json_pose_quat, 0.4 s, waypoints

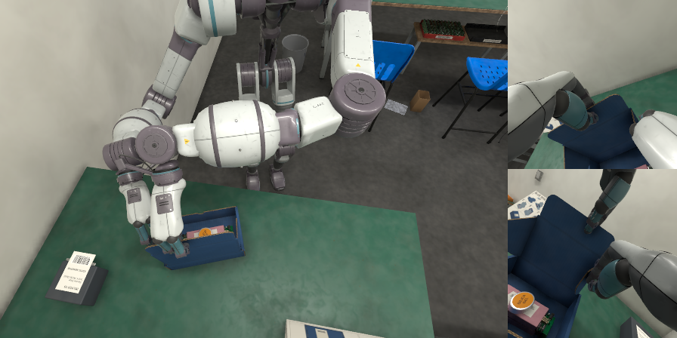R 642 -452 184, 46 7 -89, 88 13 46, 0, tips 19 53 151, 29 64 154, 6 61 152. L 702 -366 285, 22 2 -98, -98 -3 -22, 0, tips 21 -50 152, 28 -67 154, 6 -67 155. Base. Camera 897 -194 930, -50 6 -86, 15 99 -2
{"right": {"position": [0.642, -0.452, 0.184], "rotation": [0.155, 0.636, 0.734, 0.180], "gripper": 0.000, "thumb": [0.019, 0.053, 0.151], "index": [0.029, 0.064, 0.154], "middle": [0.006, 0.061, 0.152]}, "left": {"position": [0.702, -0.366, 0.285], "rotation": [0.083, -0.715, 0.690, -0.073], "gripper": 0.000, "thumb": [0.021, -0.050, 0.152], "index": [0.028, -0.067, 0.154], "middle": [0.006, -0.067, 0.155]}, "base": [0.000, 0.000, 0.000]}

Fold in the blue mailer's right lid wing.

{"right": {"position": [0.659, -0.414, 0.179], "rotation": [0.245, 0.653, 0.672, 0.249], "thumb": [0.021, 0.049, 0.151], "index": [0.031, 0.064, 0.154], "middle": [0.005, 0.064, 0.155]}, "left": {"position": [0.703, -0.366, 0.278], "rotation": [0.082, -0.716, 0.689, -0.072], "thumb": [0.025, -0.076, 0.141], "index": [0.029, -0.049, 0.146], "middle": [0.007, -0.054, 0.148]}}
